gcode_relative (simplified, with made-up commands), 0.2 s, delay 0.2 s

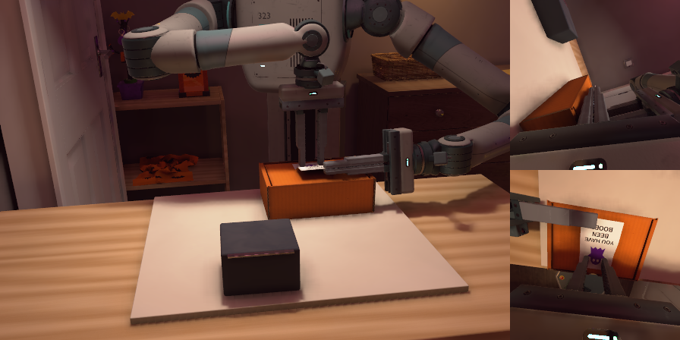R 439 134 97, 1 0 -100, 40 -92 0, 30. L 510 187 109, 40 -92 -2, -15 -9 98, 0. Base. Camera 1485 353 470, -89 -30 -35, -30 95 -4

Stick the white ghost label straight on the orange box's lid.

T1 G91 G1 X0.0 Y0.0 Z0.0 A0.0 B0.0 C0.0 S29.9
T2 G91 G1 X0.0 Y0.0 Z0.0 A0.0 B0.0 C0.0 S13.2
